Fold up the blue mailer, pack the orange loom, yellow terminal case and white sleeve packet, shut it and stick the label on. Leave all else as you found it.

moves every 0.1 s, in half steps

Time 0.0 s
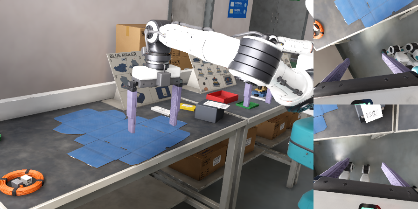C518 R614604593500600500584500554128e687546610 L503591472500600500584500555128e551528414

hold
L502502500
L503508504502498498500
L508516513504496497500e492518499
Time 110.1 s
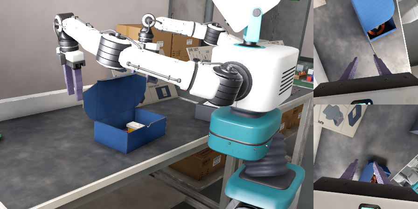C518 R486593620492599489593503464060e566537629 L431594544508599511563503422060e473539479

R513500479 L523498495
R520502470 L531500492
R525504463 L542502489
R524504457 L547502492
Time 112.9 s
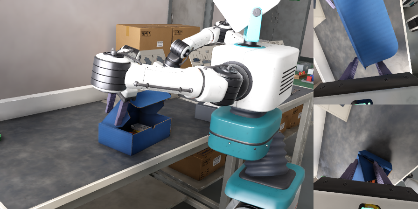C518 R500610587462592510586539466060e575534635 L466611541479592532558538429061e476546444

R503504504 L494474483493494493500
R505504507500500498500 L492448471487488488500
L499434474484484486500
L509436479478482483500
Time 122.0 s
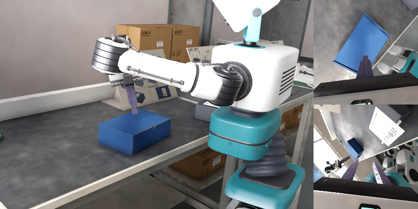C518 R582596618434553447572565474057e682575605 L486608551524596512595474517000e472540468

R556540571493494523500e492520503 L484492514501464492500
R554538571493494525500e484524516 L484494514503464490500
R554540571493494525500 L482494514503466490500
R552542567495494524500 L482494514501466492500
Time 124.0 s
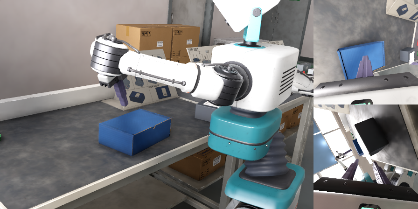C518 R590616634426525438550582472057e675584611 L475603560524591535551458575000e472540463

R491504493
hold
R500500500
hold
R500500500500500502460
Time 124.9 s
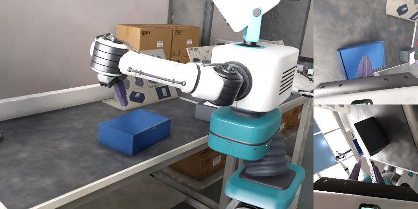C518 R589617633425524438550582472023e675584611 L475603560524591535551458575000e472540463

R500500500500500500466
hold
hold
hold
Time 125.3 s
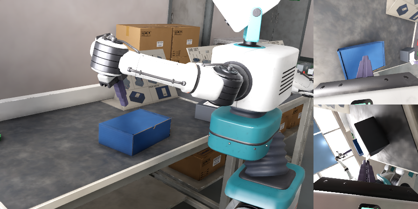C518 R589617633425524438550582472000e675584611 L475603560524591535551458575000e472540463

hold
hold
hold
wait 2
R500496502
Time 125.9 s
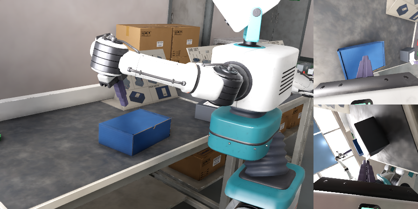C518 R589617633425524438550582472000e675584611 L475603560524591535551458575000e472540463

R496478503
R491458507
R485450510
R481450510
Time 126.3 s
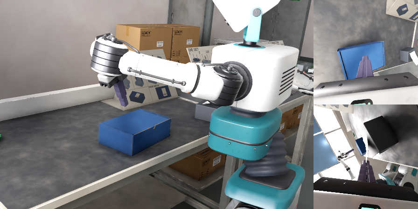C518 R587608635425524438550582472000e675582612 L475603560524591535551458575000e472540463

R478452511
R480450512
R485440508e495494511
R491434505e497496508
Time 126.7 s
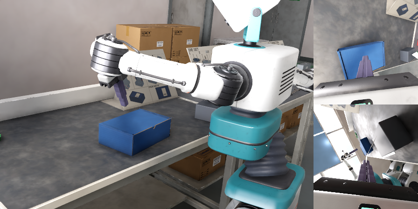C518 R583596637425525438550582472000e674580616 L475603560524591535551458575000e472540463

R498456502
R500484500
R500498500 L500500502
hold
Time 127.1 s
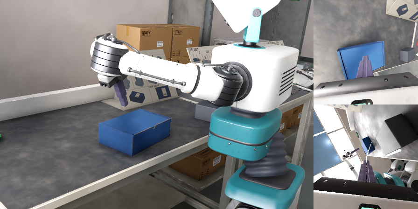C518 R583592637425524438550582472000e674579616 L475603560524591535551458575000e472541463

R493500495
R463500471
R432500445500502500500
R418500433e500506496
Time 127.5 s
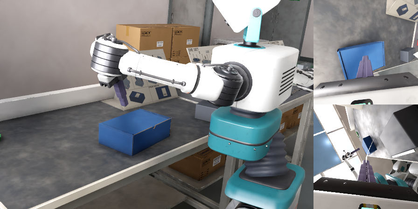C518 R573592629425524438550582472000e674579616 L475603560524591535551458575000e472541463

R416500431498504498500e496504503
R416500433e490498513
R416500433e487484525
R416500433500504500500e483460536
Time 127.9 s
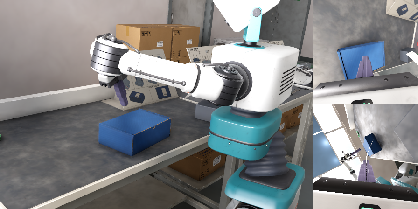C518 R554592614425525439550581470000e672578619 L475603560524591535551458575000e472540463

R416500433e480438548
R416500431500504500500e460430560
R416500433e443432565
R416500433500504500500e427440567
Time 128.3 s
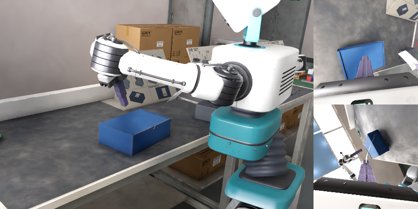C518 R536592599424525441550581469000e663563632 L475603560524591534551458575000e472540463

R416500433
R416500433500504500500e400462560
R416502433e391480551 Le500502500
R416500431500504500500e386496544
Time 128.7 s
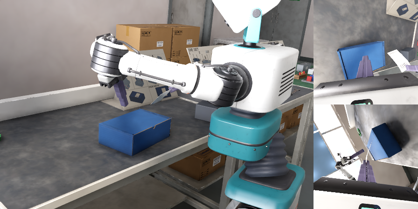C518 R517592583423525442550580468000e642555644 L475603560524591535551458575000e472541463

R414498431498504500500
R414498433
R415504435500504500500
R423516438
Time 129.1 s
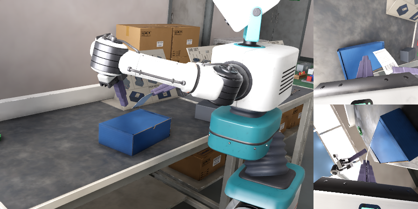C518 R499592568422525443550580467000e614555649 L475603560524591534551458575000e472540463

R436528448
R463522471500502500500
R487508492
hold
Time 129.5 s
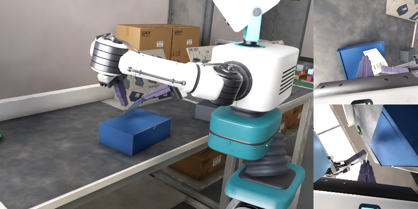C518 R493596563421525444550580466000e601559648 L475603560524591535551458575000e472540463

hold
R500512502500502500500 L507506511
R502524502502504498500 L515512522
R506528499 L519516527
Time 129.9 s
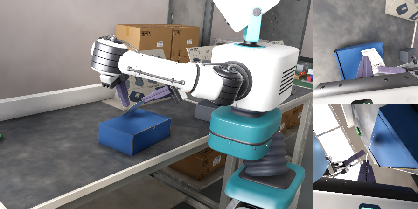C518 R493599563420526446550580466000e601560648 L477605563524591534551458575000e472541465

R513528492 L517516524
R516528488498500498500 L517516524
R516528488497500496500 L517516526
R513530490497500496500 L517524526
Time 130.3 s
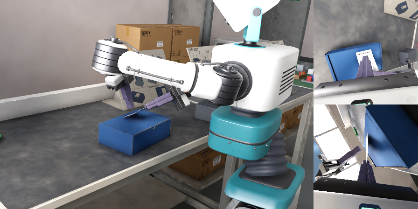C518 R496606561421527445551578465000e602565647 L481609569524591534551458575000e472542471

R513532494495500493500 L515532522
R511534495495500491500 L514538518
R507532495497500494500 L510538513
R505520495 L505534507e499510506
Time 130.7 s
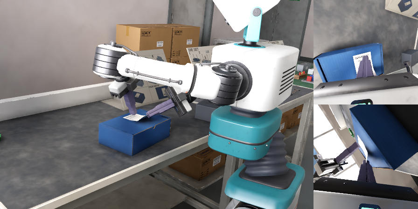C518 R498613559422529445555575462000e602570647 L483617573524591534551458575000e471545475

R502506498 L502526502e500506502
L500514500e500502500
L500512500500500500500
hold
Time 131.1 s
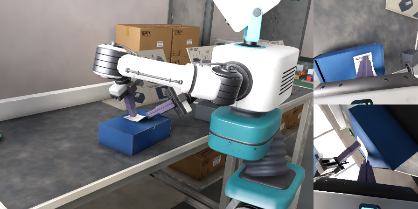C518 R498613559422529445555575462000e602571647 L483618573524590535551457575000e471545475

hold
R500500498498500498512
hold
hold
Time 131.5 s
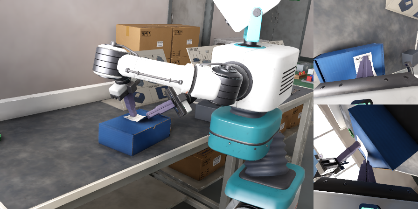C518 R498613559422529445555574462004e602571647 L483618573524591535551457575000e471545475

hold
hold
hold
hold
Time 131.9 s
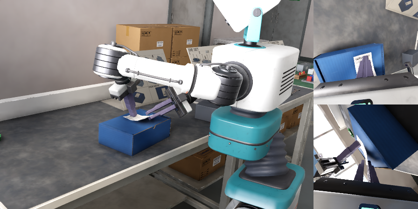C518 R498613559422529444555574462012e602570647 L483618573524591535551457574000e471545475

hold
R501500504
R511498509
R520498517
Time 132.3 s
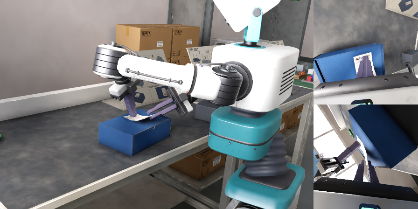C518 R500612560422529445555574462012e604570647 L483618573524590535551457575000e471545475

R526496519
R528494522 L502508498
R534484533 L509494493
R543474544 L522480485
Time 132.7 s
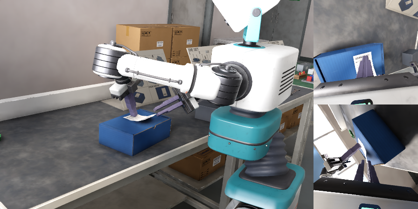C518 R507610567422529445555574462012e614567648 L485617572524591535551458575000e471545475

R548466548 L537478476
R545468544 L542490469
R525482527 L527508479
R507494507 L509518493
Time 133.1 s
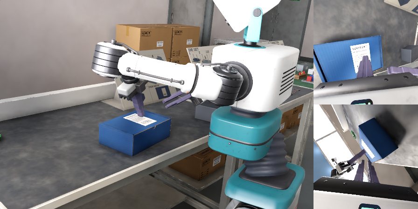C518 R515604575422529445555574462012e629561648 L492616567524591535551458575000e472543470

L500524500
L502518498
L509494493
R500502502 L520478486e503480488
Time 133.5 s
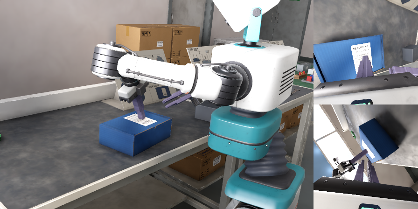C518 R515604574422529444555574462012e629561648 L493617566524591535551458575000e471544469

L533476478
L542490471
L529508479
L509520493
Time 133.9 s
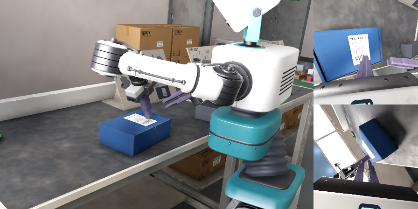C518 R515604575422529444555574462012e629561648 L500616562524591535551458575000e472541465

L500524500
L500514500
L497472494
L491438489
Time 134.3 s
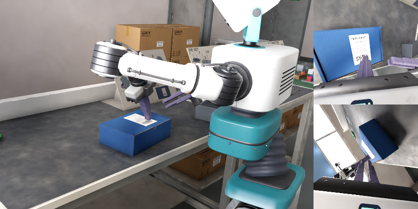C518 R515605575422529444555574462012e629561648 L499614561524591535551458575000e472542464

L493450491
L498484498
hold
hold
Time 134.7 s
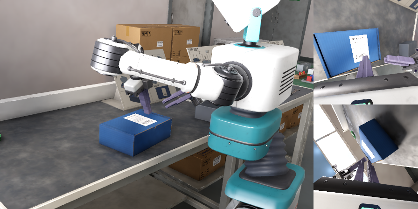C518 R515605575422529444555574462012e629561648 L498610560524591535551458575000e473540463

R514484520500500500540 L488488480500500500540e505492478
R527470540500500500540 L474476463500500500540e507492457
R533466544500500500540 L471474456500500500540e508498451
R529470542500498500540 L469478456500500500540e510498453
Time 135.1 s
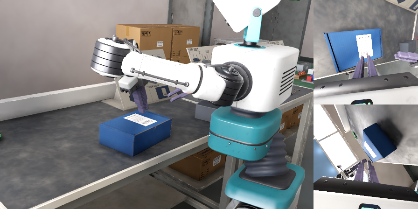C518 R520599583422529444555574462020e639557645 L493605552524591535551457575023e474539455

R519482527500498500540 L467480456500500500540e512500455
R507494509500500500539 L469478456500500500536e511504457
L469480456
L467480456
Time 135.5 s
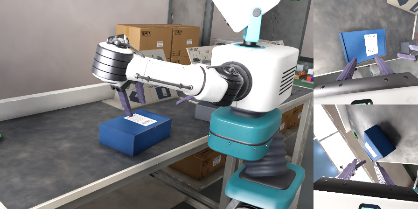C518 R522597585422529444555574462070e643556644 L486601542524590536551457574070e477540445

L467478456498500500500
L471480458
L483490476
L495498493
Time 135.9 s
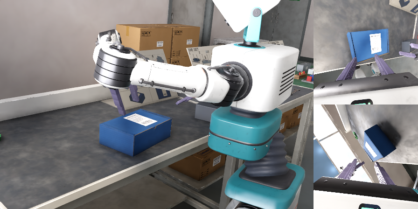C518 R522597585422529444555574462070e643556644 L481597535524590535551457575070e479541438

L500500500
hold
hold
hold
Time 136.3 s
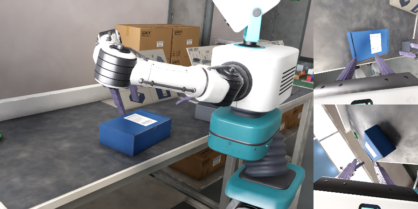C518 R522597585422529444555574462070e643556644 L482597535524591535551458575070e479541438

hold
hold
hold
hold
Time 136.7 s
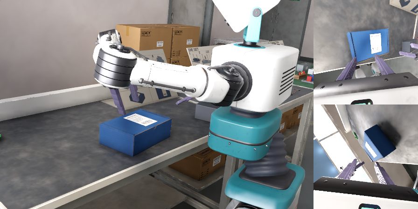C518 R522597585422529444555574462070e643556644 L482597535524591535551458575070e479541438

done
